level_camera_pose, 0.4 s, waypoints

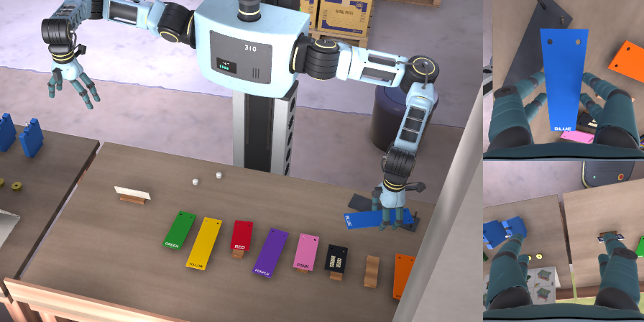R -485 1087 1326, 0 100 0, 92 0 -39, 112, tips 19 -66 131, 19 66 131, -19 66 131, -19 -66 131. L 410 1282 1035, 0 100 -1, 12 -1 -99, 51, tips 19 34 131, 19 -34 131, -19 -34 131, -19 34 131. Base. Camera 1352, 0 72 70, 100 0 0
R379772582500600500592500461112t500500500i500500500m500500500r500500500 L602820509500600499512499401051t500500500i500500500m500500500r500500500 B500500500

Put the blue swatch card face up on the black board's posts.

L608822525499600500458500409047t500499500i500502500m500503500r500497500
